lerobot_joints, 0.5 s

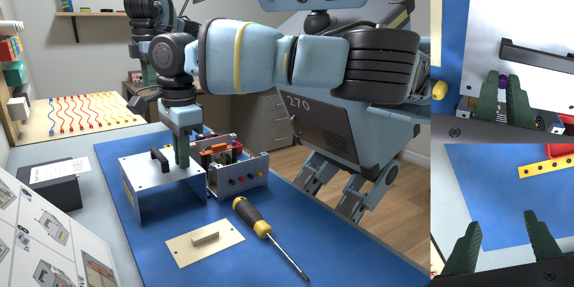R joints 138 38 -87 87 -76 105 -129, 547 -221 200, 0 0 -100, -1 100 0, 50. L joints 133 21 -96 77 -78 91 -125, 587 108 107, 0 0 -100, 0 -100 0, 11. Torso joints 357. Base. Camera 768 583 365, -44 -80 -40, -88 48 -1
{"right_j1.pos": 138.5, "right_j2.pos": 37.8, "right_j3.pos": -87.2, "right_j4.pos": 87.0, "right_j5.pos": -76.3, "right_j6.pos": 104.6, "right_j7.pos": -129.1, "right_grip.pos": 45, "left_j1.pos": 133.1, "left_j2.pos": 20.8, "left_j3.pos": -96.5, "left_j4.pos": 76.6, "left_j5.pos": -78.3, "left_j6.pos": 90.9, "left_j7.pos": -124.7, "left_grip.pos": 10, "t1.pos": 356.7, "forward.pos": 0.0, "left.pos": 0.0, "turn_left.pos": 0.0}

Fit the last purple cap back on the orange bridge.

{"right_j1.pos": 138.5, "right_j2.pos": 37.9, "right_j3.pos": -87.2, "right_j4.pos": 87.1, "right_j5.pos": -76.3, "right_j6.pos": 104.6, "right_j7.pos": -129.1, "right_grip.pos": 45, "left_j1.pos": 135.7, "left_j2.pos": 20.3, "left_j3.pos": -94.8, "left_j4.pos": 76.7, "left_j5.pos": -76.5, "left_j6.pos": 93.8, "left_j7.pos": -123.6, "left_grip.pos": 0, "t1.pos": 356.7, "forward.pos": 0.0, "left.pos": 0.1, "turn_left.pos": 0.0}
